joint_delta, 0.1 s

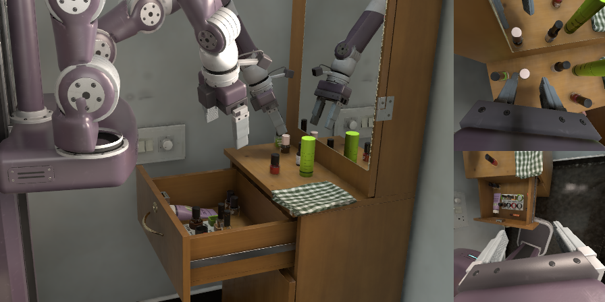R joints 4 -4 14 138 45 32 116, 322 -124 943, 16 36 -92, 39 -88 -27, 94. L joints 22 60 -6 92 56 18 95, 590 341 785, 44 -10 -89, -21 -98 1, 45. Torso joints 627. Base. Camera 79 -1214 1299, 21 92 -34, 98 -21 2

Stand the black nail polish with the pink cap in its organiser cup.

R500500500500499500500500 L498520489468468504543500 B500500500
